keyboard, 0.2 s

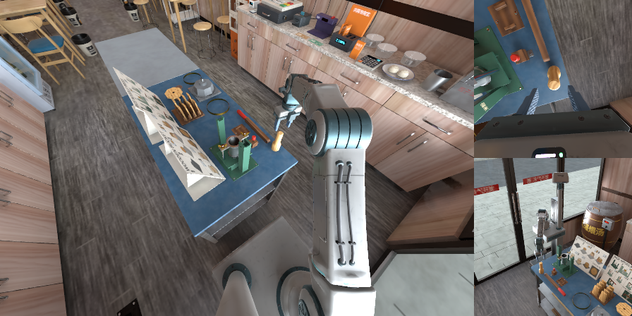R 224 586 542, -1 100 -1, 93 1 36, 59. Base. Head 56 59. Camera 1533, 0 85 52, 100 0 0

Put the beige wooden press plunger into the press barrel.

> d3 f24 s2
